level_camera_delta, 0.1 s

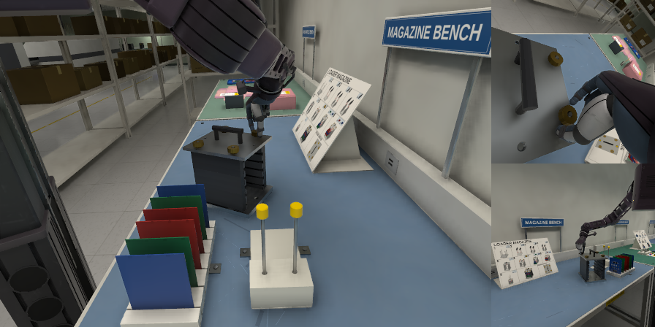R 14 234 692, 0 100 0, -34 0 94, 22, tips 13 15 104, 13 63 105, 6 37 56, -9 35 49, -18 34 45. Base. Camera 415, -2 43 90, 100 6 0

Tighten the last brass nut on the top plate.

R501500500500500500499t500501500i499498500m500500505r500500503l500500503
